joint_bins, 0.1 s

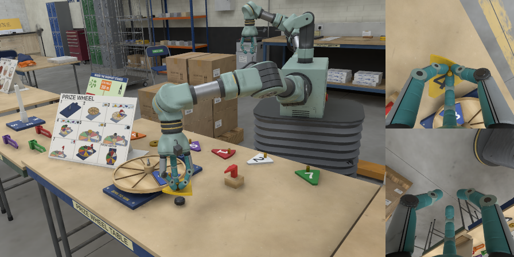R joints 159 61 -134 82 -124 149 53, 383 -487 1130, 0 0 -100, 15 99 0, 30, tips 0 -23 147, 20 12 147, -20 12 147. L joints -8 112 -15 62 -103 97 5, 285 773 937, -11 20 -97, 43 89 13, 6, tips 0 11 146, 9 -6 145, -9 -6 145. Torso joints 245. Base. Camera -96 1484 1404, 39 -85 -35, -92 -39 -6

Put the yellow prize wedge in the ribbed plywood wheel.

128 128 128 128 128 128 128 55 128 128 128 128 128 128 128 128 128 102 135 147 121 136 127 142 13 128 128 128 128 128 128 128 128 128 128 128 128 128
